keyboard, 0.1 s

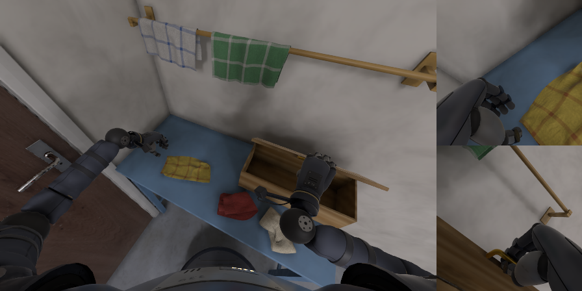R 285 439 278, 47 59 65, 27 -80 53, 0, tips 15 44 123, 20 52 125, 5 48 125, -12 56 121, -27 58 108. L -262 617 450, 10 99 0, -45 5 -89, 30, tips 15 -24 124, 21 -69 125, 4 -69 125, -13 -70 122, -28 -71 109. Base. Head 0 52. Camera 719, 0 79 61, 100 0 0

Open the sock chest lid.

R> d1 r3 w2
